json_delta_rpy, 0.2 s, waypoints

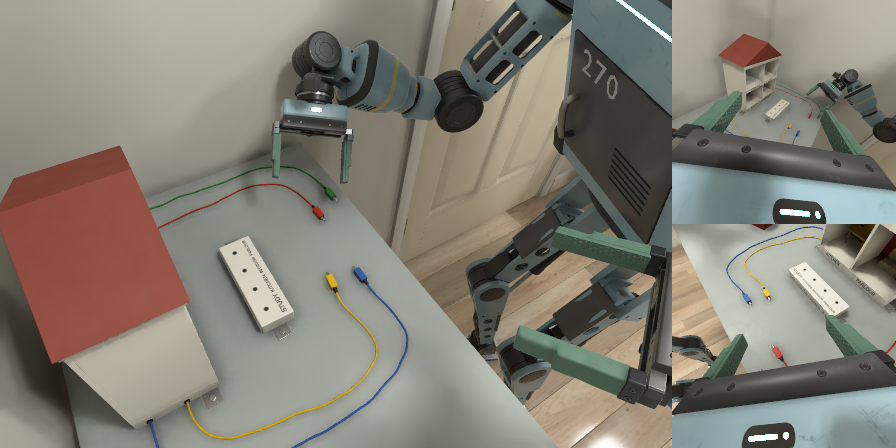R 532 -105 108, 17 77 -61, 98 -6 19, 110. L 379 299 333, 74 -65 -19, -66 -75 -2, 110. Base. Camera 599 468 651, -13 -64 -76, -98 17 2

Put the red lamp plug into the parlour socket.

{"right": {"position": {"x": -0.6, "y": 4.8, "z": -27.3}, "rotation": {"roll": -3.8, "pitch": 3.9, "yaw": 7.9}}, "left": {"position": {"x": 0.0, "y": 0.1, "z": -0.5}}}
